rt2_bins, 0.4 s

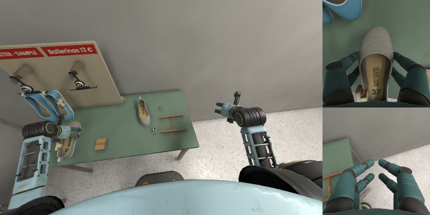R 428 -389 202, 68 -22 -70, -31 -95 0, 8, tips 19 -12 131, 19 12 131, -19 13 131, -19 -12 131. L 438 492 80, 34 18 -92, 0 -98 -19, 67, tips 19 40 130, 19 -42 131, -19 -40 131, -19 36 131. Base. Camera 124 -8 687, 58 -7 -81, -12 -99 0

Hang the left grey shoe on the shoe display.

0 128 128 128 128 128 128 236 128 128 128 128 128 128 128 128 128 128 128 128 136 112 131 149 127 75 138 128 128 128 128 128 128 128 128 128 128 128 128 128 128 128
